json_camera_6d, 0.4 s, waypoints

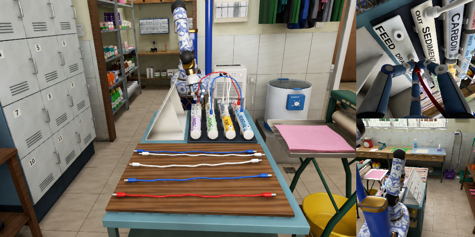R 116 -115 1440, 26 95 14, 50 -1 -86, 9, tips 0 -10 145, 11 6 146, -12 8 145. Base. Camera 1345, -4 -93 -37
{"arm": {"position": [0.116, -0.115, 1.440], "rotation": [0.822, -0.298, 0.485, 0.504, -0.014, -0.864], "gripper": 0.009, "thumb": [0.000, -0.010, 0.145], "index": [0.011, 0.006, 0.146], "middle": [-0.012, 0.008, 0.145]}, "base": [0.000, 0.000, 0.000]}

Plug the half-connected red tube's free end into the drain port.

{"arm": {"position": [0.116, -0.104, 1.438], "rotation": [0.822, -0.301, 0.484, 0.505, -0.009, -0.863], "gripper": 0.013, "thumb": [0.000, 0.007, 0.135], "index": [-0.019, -0.004, 0.125], "middle": [0.016, -0.006, 0.125]}, "base": [0.000, 0.000, 0.000]}
